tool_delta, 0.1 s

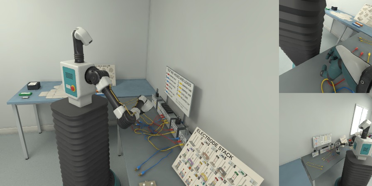R -56 776 1276, -29 91 -31, -73 0 69, 12, tips 18 28 106, 18 66 108, 6 44 74, -10 40 66, -21 39 59. Base. Camera 846, 1 37 93, 100 -4 0

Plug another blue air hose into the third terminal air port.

R500500500500500500501t500500500i500500500m500500500r500500500l500500500 B475472503
